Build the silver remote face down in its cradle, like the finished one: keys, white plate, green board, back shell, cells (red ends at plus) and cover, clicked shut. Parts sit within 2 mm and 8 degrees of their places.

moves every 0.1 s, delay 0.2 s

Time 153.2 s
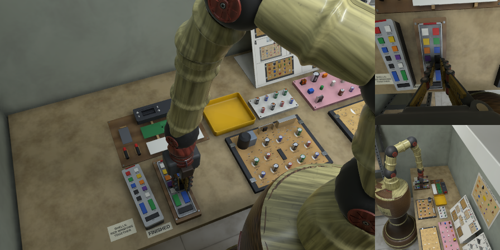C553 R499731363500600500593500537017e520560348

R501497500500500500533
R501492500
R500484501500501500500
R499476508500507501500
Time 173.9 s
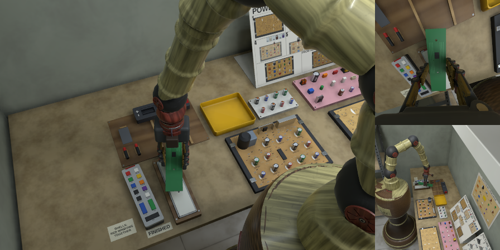C553 R494720375502600496599498510049e524554351

R503518488501492501500
R501515496
R501510499
R501503500
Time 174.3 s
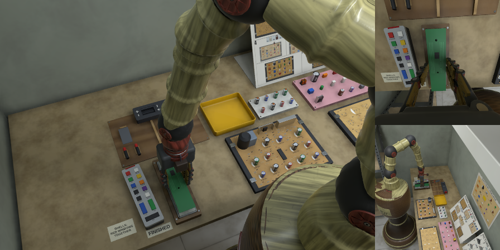C553 R495726364500600500593500537049e520556346

hold
hold
hold
hold
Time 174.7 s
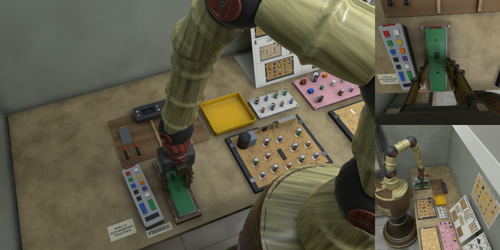C553 R495729364500600500593500537049e519559347

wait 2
R500500500
R500502501
R500504501
R501503500
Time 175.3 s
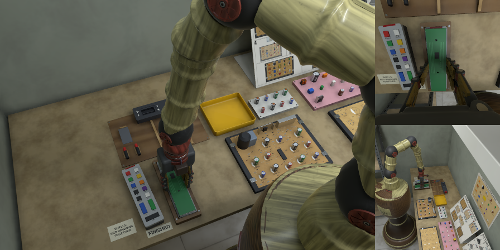C553 R495729364500600500593500537049e519559347

R501501500
hold
hold
hold
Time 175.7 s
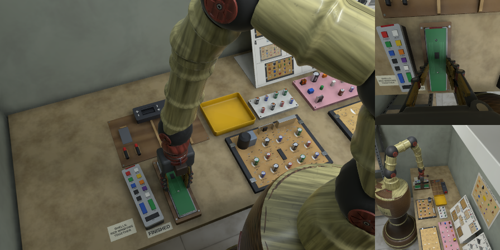C553 R495730364500600500593500537049e518560348

hold
R501499499
R501498499500500500510
R501498499500500500507
hold
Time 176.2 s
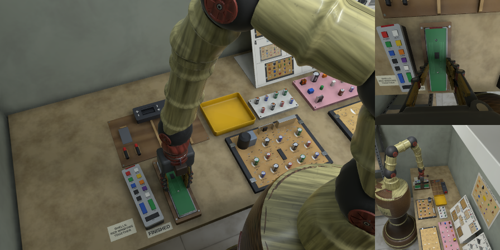C553 R495730364500600500593500537049e518560348

hold
hold
hold
R501497500500500500510
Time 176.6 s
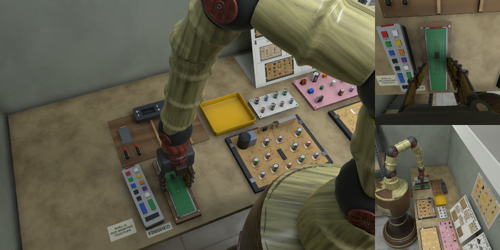C553 R495730364500600500593500537059e518560348

R501492500
R500484501
R499474507500503501500
R498468517500509501500
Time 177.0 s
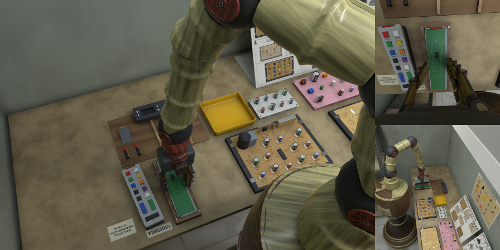C553 R495728364500600500593500537058e519559347

R495473534500519500500
R491483549500529499500
R489492558500536499500
R489497560500539500500
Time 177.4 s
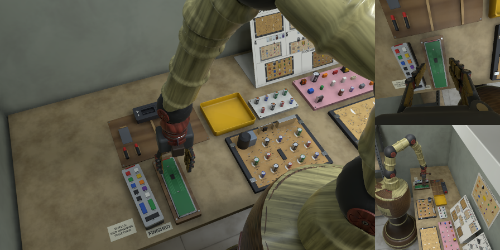C553 R493717374499600500598501518068e525551348

R490499558500539500500
R491498557501539500500
R490497557501539500500
R490497557501539500500
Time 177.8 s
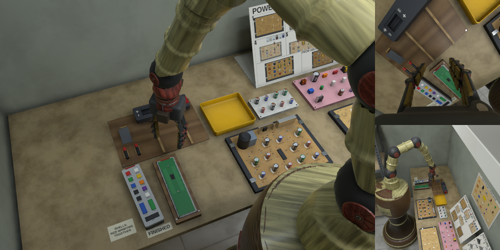C553 R488717400500600499593499462068e525556360

R490498556501538500500
R491499553501535500500
R492501547501527500500
R493505539502519501500
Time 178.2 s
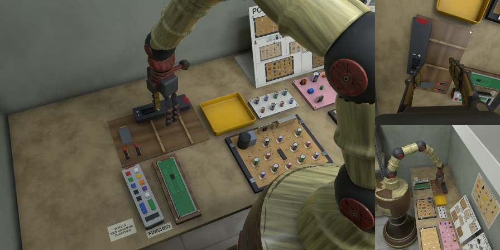C553 R484716421500600499563499422068e525564371

R496511525502510501500
R498516513501505500500
R499514504
R500510501
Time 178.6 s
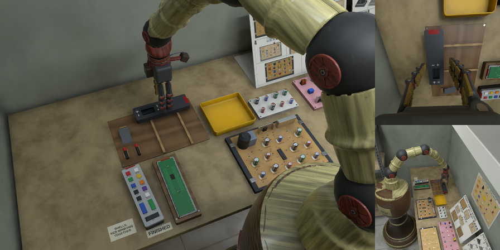C553 R481721439500600499536499407068e523573380

hold
hold
hold
hold
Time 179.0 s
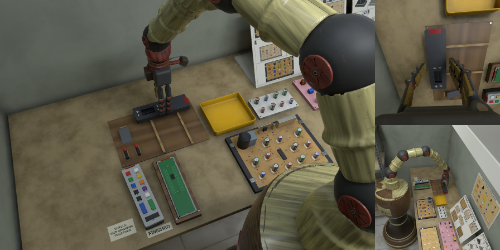C553 R481725440501600500535499406068e522578382

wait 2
R500503499
R499508499500499500500
R499511499
R499510499
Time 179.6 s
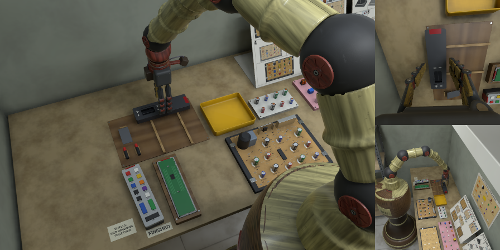C553 R481725440500600500535500406068e522578382

R500507499
R501505498
hold
hold
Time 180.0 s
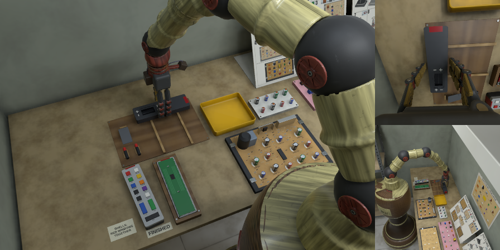C553 R480730440501600500536499407068e521582383

hold
R501498499501500501482
hold
R501498499500500500500
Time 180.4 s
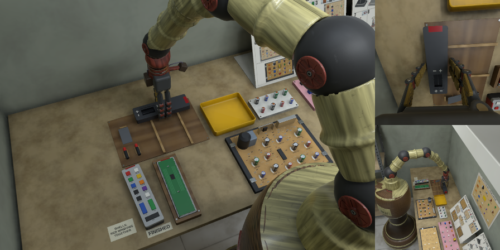C553 R480731440501600500536500407068e521582384

hold
hold
hold
hold
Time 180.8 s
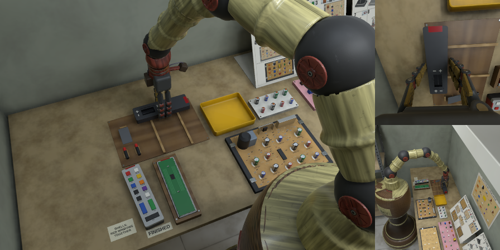C553 R480731440500600500536500407063e521582383

hold
R501498499500500500492
hold
hold
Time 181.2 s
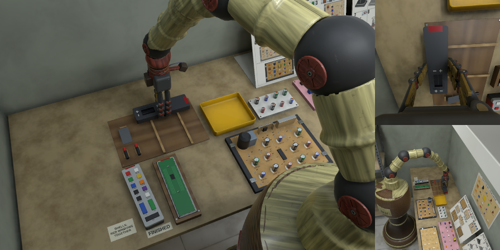C553 R480731440500600500536500407057e521582383

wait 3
R501491499
R501482498
R502470493500498500500
R504464483500494500500
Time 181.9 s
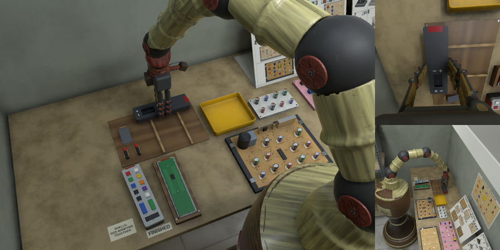C553 R480729440500600500536500407057e521582383

R507469465500483500500
R510480449500472500500
R511491440500465499500
R512496440500461499500
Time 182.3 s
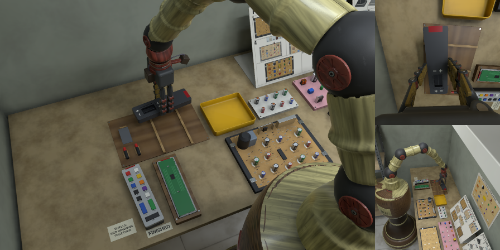C553 R482717430500600501552501415057e524569377

R512499440499460499500
R512499440499460500500
R512499440499460500500
R513499440499460499500
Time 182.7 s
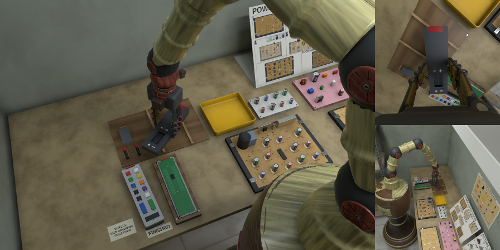C553 R487716404500600501590500456057e525559364

R512498441499461499500
R511499443499463500500
R510505449499472500500
R509511459499481500500
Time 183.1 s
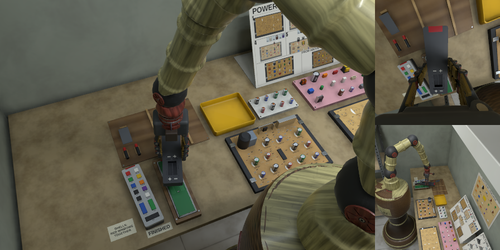C553 R492716380500600501599500513057e525552352

R506517474499490500500
R503520487
R501517495
R500510499500500501500
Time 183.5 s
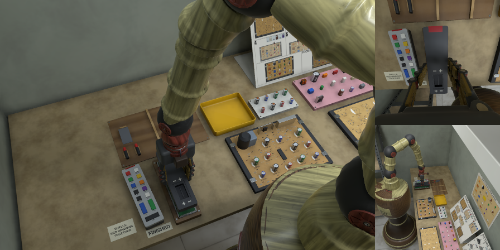C553 R495722365500600500593500537057e523552345

R501504500
hold
hold
hold
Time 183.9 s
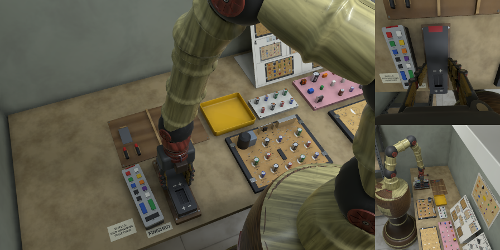C553 R495727364500600500593501537057e520557347

hold
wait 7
R501501500
R501504500
R501505500
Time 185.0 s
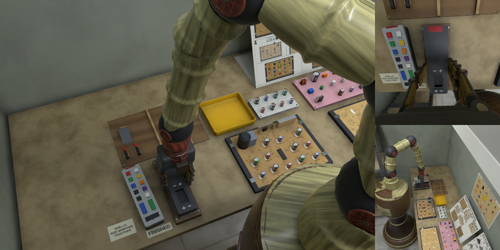C553 R495727364499600500593501537057e520557347

R500503500
R500501500
hold
hold
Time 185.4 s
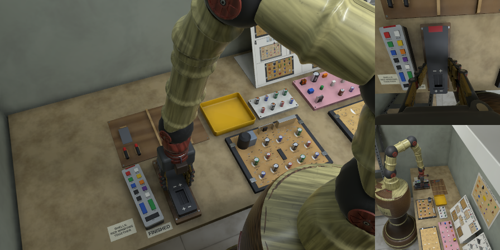C553 R495728364500600500593500537057e519558348

R501503499
R501505499
R501507499
R501508499
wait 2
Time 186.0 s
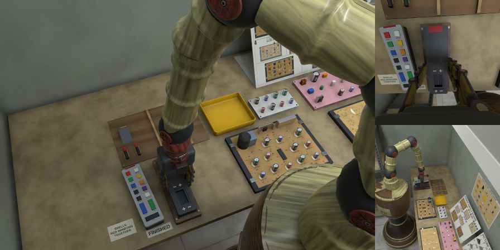C553 R495729364500600500593500537057e519559348

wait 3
R501505500
R501503500
R501501499
R501499499501500500510
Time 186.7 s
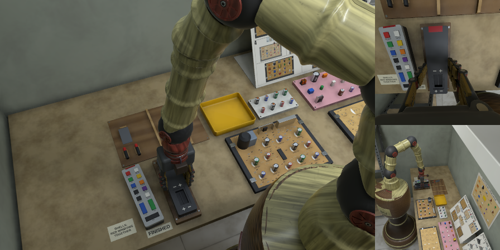C553 R495729364500600500593500537057e519559348

R501499499500500500509
hold
hold
R501498500
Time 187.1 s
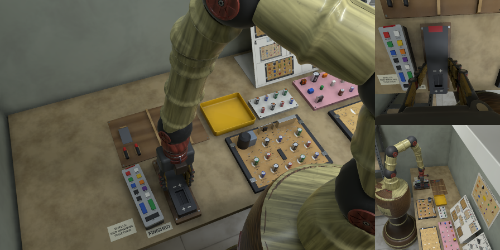C553 R495729364500600499593500537060e519559348

hold
R501497500
R501492499
R499485500501500500460
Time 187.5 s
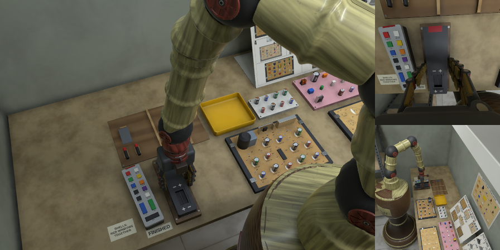C553 R495729364500600499593500537066e519559348

R494478505501500500460
R488476513500500500461
R476482525
R466492536
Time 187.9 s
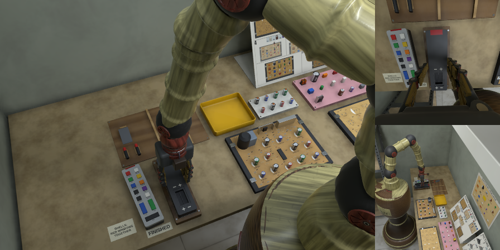C553 R493722366500600501593500537052e521555346

R459498542500501500500
R458498542
R462498539500501500500
R466500535
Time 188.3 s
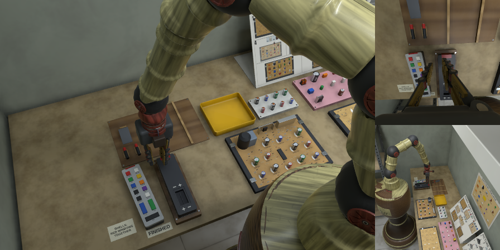C553 R478719381500600500593500536026e518556351

R473507529501501501500
R479514522
R488519512
R494518505
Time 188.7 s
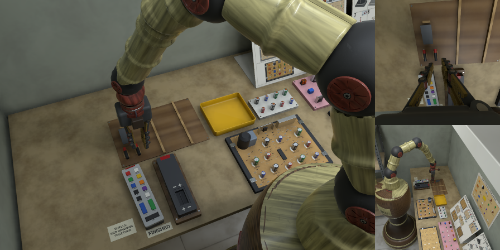C553 R465722396501600499594500535024e512564358

R499514500
R500508499
R501503499
hold
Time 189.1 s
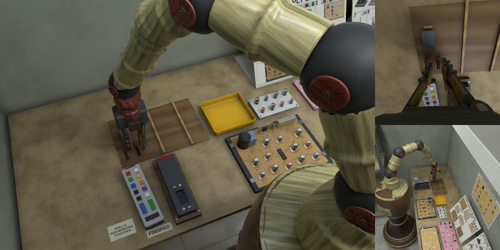C553 R462729398500600500594500535024e508572361

hold
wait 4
R501501499500499500491
R502505500500497500500
R502507500500497500500
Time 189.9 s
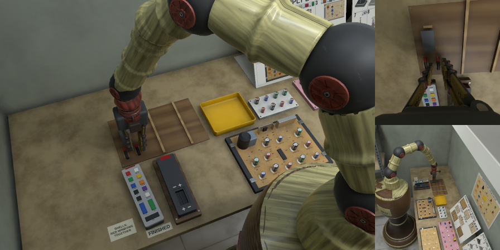C553 R462730398500600500594500535024e508573362

R501507500
R500505499
R501504499
hold
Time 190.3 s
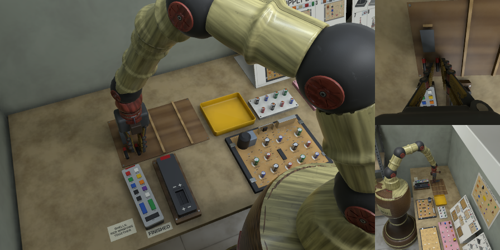C553 R462733399500600500592500538019e507575363

R501500499
R501499499500500500494
hold
hold
hold
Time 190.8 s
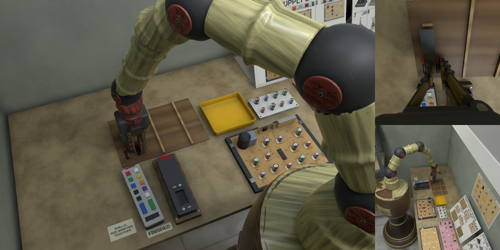C553 R462735399500600500592500538015e507577363

hold
hold
hold
R501499499501499500492
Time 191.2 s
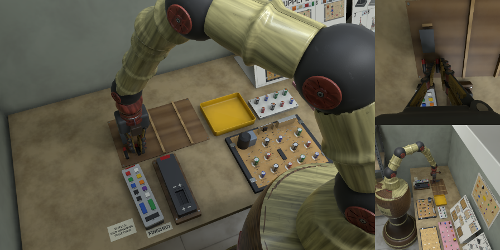C553 R462735399500600500593500538015e507577363

hold
hold
hold
hold
hold
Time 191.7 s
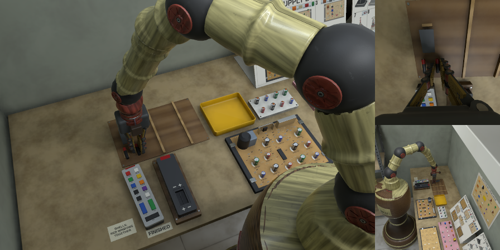C553 R462735399500600500593500538014e507577363

R501499499500500500500
hold
R501499499500500500507
hold
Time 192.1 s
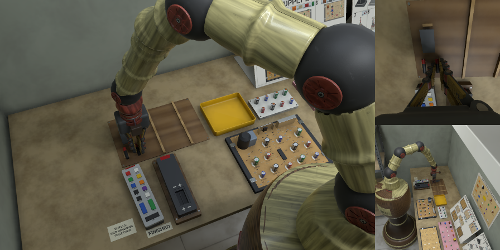C553 R462735399500600500592500539010e507576363

R501495499
R501488499
R502478497500504500500
R504467494500512500500
R508465489500522500500
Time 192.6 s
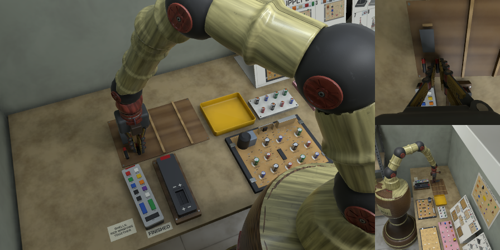C553 R463733399500600500592500539010e507575363

R511471485500531500500
R514481482499537500500
R514487482499540500500
R515492481499541500500
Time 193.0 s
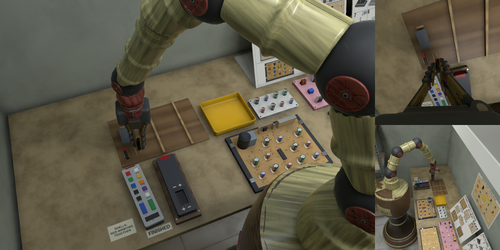C553 R465721395500600500600500510010e512564358

R515495480500541500500
R515496480500540500500
R516497479499540500500
R516499479499541500500
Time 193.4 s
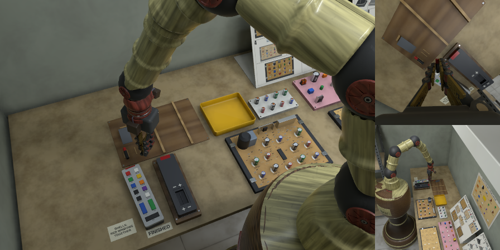C553 R471717387499600501588501452010e515558353

R516499479499541500500
R515498480499540500500
R516498480499540500500
R516498480499541500500
